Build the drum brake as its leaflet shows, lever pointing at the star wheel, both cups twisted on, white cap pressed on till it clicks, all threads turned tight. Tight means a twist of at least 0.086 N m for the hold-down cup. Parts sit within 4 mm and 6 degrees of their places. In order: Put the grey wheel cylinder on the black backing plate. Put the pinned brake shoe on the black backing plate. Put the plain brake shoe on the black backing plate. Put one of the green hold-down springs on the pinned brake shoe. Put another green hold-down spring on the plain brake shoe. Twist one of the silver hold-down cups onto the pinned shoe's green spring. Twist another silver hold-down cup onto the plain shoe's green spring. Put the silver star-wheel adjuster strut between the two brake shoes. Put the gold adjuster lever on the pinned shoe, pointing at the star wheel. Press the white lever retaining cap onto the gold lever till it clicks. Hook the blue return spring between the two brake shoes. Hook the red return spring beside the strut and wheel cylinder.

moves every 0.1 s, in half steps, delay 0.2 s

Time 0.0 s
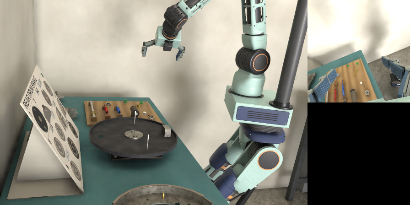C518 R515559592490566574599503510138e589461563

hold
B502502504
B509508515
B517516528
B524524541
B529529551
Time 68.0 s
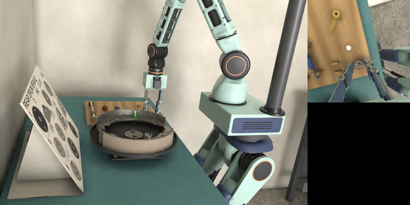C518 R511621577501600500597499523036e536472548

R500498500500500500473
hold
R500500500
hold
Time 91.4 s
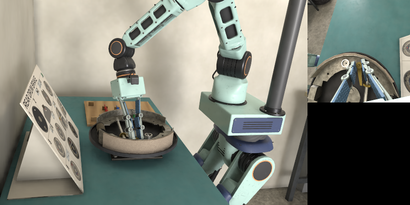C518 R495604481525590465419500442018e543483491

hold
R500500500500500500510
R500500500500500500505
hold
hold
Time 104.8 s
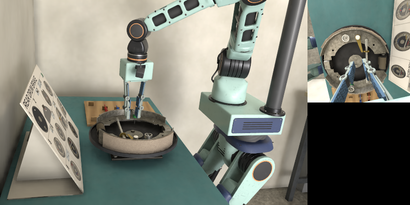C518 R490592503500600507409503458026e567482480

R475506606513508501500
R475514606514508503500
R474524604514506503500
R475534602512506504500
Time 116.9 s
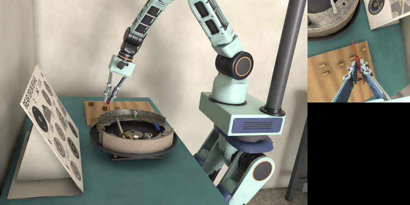C518 R463603565470595493407469479011e528479519

R519458403e575476457
R518472398e569482463
R520488397e559490465
R521500392e551498461
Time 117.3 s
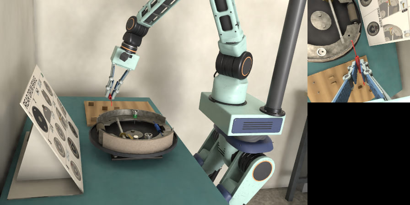C518 R467591544470595493407469479011e546471510

R521512392
R520522397
R519528403
R518534416
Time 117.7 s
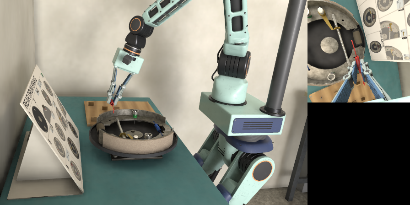C518 R472591521471595494407470479011e558470501

R510540447
R504542481
R500528500
hold
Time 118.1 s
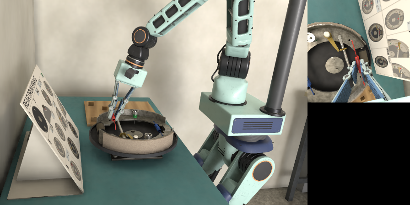C518 R475597504471595494407470479011e560474493

hold
hold
R501504497501498497500
R501508494501498494500
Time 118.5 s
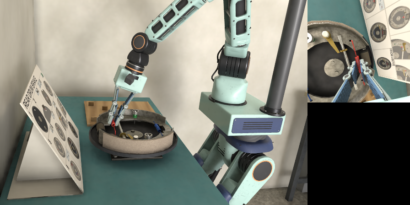C518 R475602504471595493407470479011e558474493

R501510497
R500510500
R498510501
R500510500e493506493
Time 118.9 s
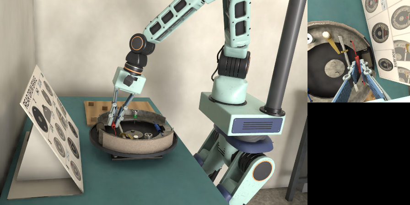C518 R475603503473596493406472478011e557476492

R500512500e493506493
R500512500e492506498
R500512500e493504500
R500510500e493504500
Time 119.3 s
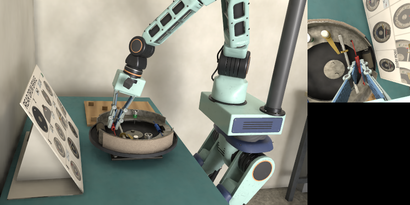C518 R475606503473596493407472478011e555477491

R500506500e494502499
Re497500499
hold
hold
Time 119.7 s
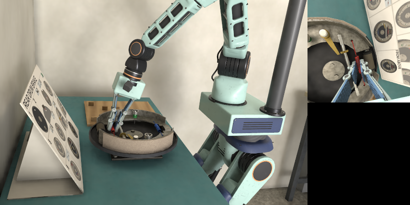C518 R475607503473596493407472478011e554478491

R500502500500500500510
R500502500500500500505
R500500500
hold
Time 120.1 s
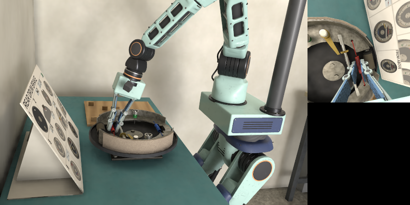C518 R475608503473596493407472478017e553478491

R502496499
R506478501
R507456503500500500524
R506432501
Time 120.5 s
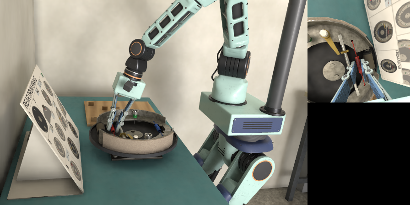C518 R476607503473596493407472478016e554478491

R503418501e555478513
R500410500e555482513
R498412501e549484515
R498424501e539488512
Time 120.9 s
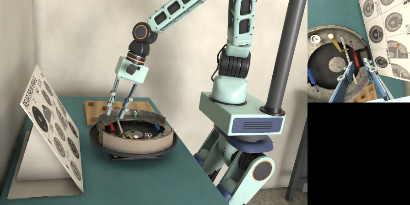C518 R477591504473596493407472478040e564472494

R500444500
R500470500
R499490498
hold
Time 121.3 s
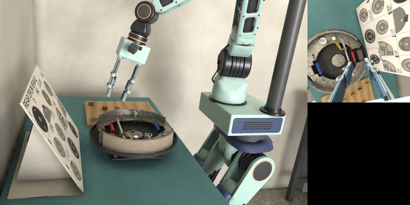C518 R477577504473596493407472478040e573469497

hold
hold
hold
hold
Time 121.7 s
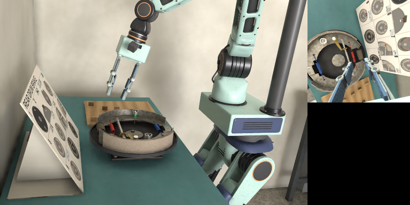C518 R476576503473596493407472478040e573469497

hold
hold
hold
hold
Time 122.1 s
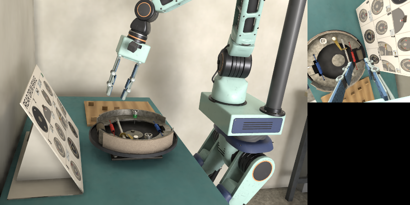C518 R476576503473596493407472478040e573469497

hold
